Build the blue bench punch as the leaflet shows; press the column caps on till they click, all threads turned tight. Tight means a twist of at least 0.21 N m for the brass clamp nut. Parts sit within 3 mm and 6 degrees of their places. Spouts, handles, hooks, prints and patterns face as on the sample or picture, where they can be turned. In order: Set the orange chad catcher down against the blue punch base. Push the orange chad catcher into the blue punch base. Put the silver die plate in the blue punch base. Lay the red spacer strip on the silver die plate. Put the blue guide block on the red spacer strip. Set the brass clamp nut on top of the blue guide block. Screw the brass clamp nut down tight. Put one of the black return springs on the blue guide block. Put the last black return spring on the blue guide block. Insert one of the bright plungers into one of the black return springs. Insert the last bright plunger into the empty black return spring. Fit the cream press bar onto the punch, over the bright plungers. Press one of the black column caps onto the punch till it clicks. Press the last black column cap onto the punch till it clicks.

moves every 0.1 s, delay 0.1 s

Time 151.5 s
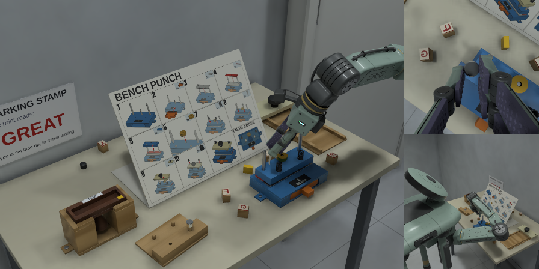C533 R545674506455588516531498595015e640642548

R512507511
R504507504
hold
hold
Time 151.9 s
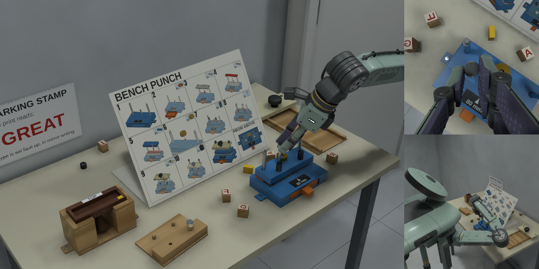C533 R550676510456588516531498595015e650647548

hold
R500507500
R500513500
R500516500
R500514500
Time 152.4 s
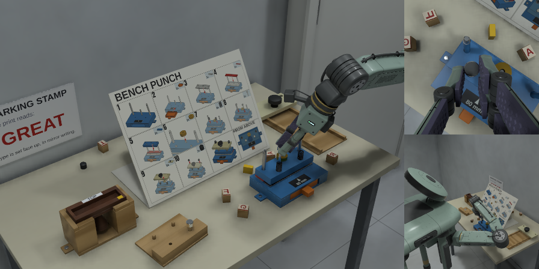C533 R550678510456588517531498595015e650648548

R500510500
R500507500
hold
hold
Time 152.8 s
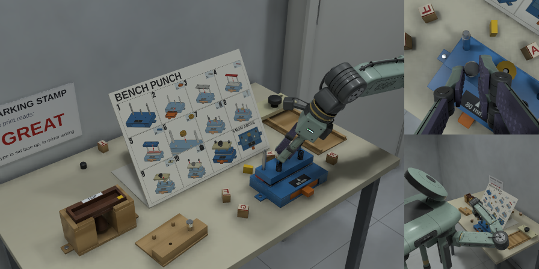C533 R550683510456588517531498595015e650651549

hold
R500505500
R500510500
R500512500
